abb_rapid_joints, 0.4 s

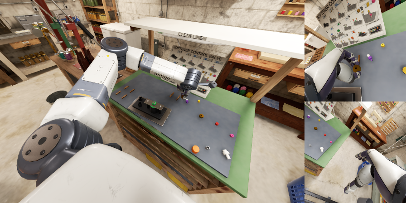R joints 72 111 -23 139 -68 86 -141, 290 -346 1195, 0 0 -100, 100 0 0, 96, tips 15 -12 123, 21 106 124, 4 106 125, -13 107 122, -28 104 102. L joints 101 36 -110 105 57 -79 101, 597 165 962, 1 0 -100, -90 -43 -1, 18, tips 15 -29 124, 23 -62 125, 6 -63 125, -10 -42 56, -22 -41 51. Torso joints 691. Base. Head 37 47. Camera 114 48 1403, 54 41 -73, 60 -80 0
T_ROB_R: MoveAbsJ [72.3,110.8,-23.0,139.5,-68.4,86.0,-141.5], vmax, fine, tool0;
T_ROB_R: g_MoveTo 96.0;
T_ROB_R: Set_thumb [15.0,-12.0,123.1];
T_ROB_R: Set_index [21.1,105.6,124.2];
T_ROB_R: Set_middle [4.0,106.3,125.3];
T_ROB_R: Set_ring [-12.5,106.7,121.6];
T_ROB_R: Set_little [-28.1,104.4,102.2];
T_ROB_L: MoveAbsJ [100.6,36.1,-109.8,104.7,56.7,-78.8,101.3], vmax, fine, tool0;
T_ROB_L: g_MoveTo 17.9;
T_ROB_L: Set_thumb [15.1,-29.4,123.9];
T_ROB_L: Set_index [23.4,-61.9,125.4];
T_ROB_L: Set_middle [5.5,-62.7,125.1];
T_ROB_L: Set_ring [-10.2,-42.3,55.9];
T_ROB_L: Set_little [-21.7,-41.3,51.0];
Set_torso [691.4];
Set_base [0.0,0.0,0.0];
Set_head [37.0,47.0];

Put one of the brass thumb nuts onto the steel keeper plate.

T_ROB_R: MoveAbsJ [72.2,110.7,-22.8,139.5,-68.5,86.1,-141.4], vmax, fine, tool0;
T_ROB_L: MoveAbsJ [106.3,51.2,-111.1,127.8,57.3,-87.6,108.0], vmax, fine, tool0;
T_ROB_L: g_MoveTo 2.9;
T_ROB_L: Set_thumb [16.0,-48.4,117.9];
T_ROB_L: Set_index [22.3,-52.6,122.3];
T_ROB_L: Set_middle [5.5,-53.5,121.2];
T_ROB_L: Set_ring [-10.4,-42.5,55.8];
T_ROB_L: Set_little [-21.3,-41.3,50.9];
Set_base [0.0,0.1,0.0];
Set_head [36.9,47.0];
